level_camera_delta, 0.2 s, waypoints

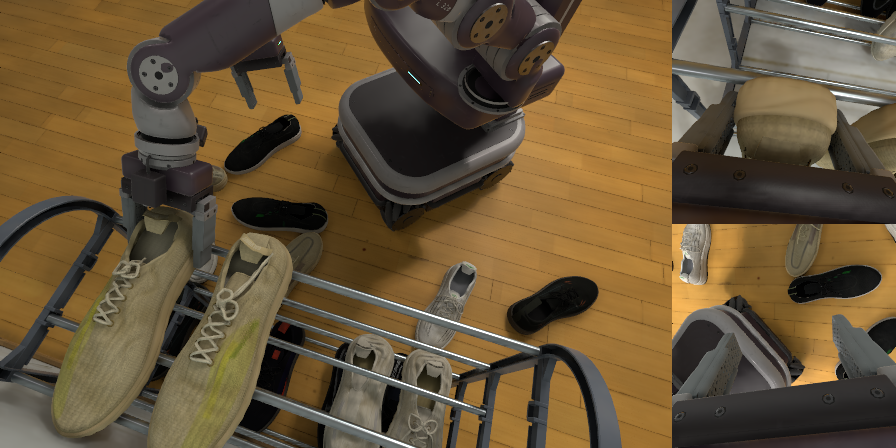R -129 608 593, 21 93 -29, -96 25 11, 94. L -224 480 206, -18 79 -58, 95 -2 -31, 87. Camera 1063, 0 90 44, 100 0 0

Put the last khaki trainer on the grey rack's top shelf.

R500500500 L500502501502500500507
